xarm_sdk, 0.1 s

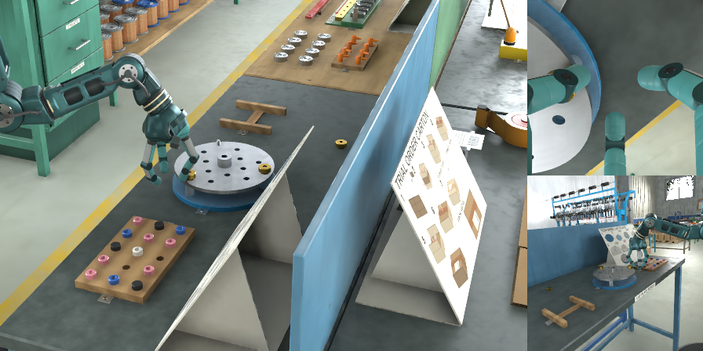R 442 21 68, 0 -1 -100, -97 23 0, 45, tips 0 -32 153, 26 15 152, -27 15 153. Base. Camera 578 -1487 940, 4 86 -50, 100 -4 1
arm.set_servo_cartesian([442.3, 20.7, 67.6, -179.9, -0.7, -103.2])
arm.set_gripper_position(261)
arm.move_thumb(0.0, -32.0, 152.9)
arm.move_index(26.2, 15.1, 152.1)
arm.move_middle(-26.6, 15.4, 152.7)
base.move(0.0, 0.0, 0.0)

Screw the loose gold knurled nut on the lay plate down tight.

arm.set_servo_cartesian([446.8, 46.0, 67.6, -180.0, -0.1, -102.4])
arm.set_gripper_position(238)
arm.move_thumb(0.0, -25.8, 151.4)
arm.move_index(26.1, 15.4, 152.1)
arm.move_middle(-26.6, 15.3, 152.8)
base.move(-0.2, 0.0, 0.1)
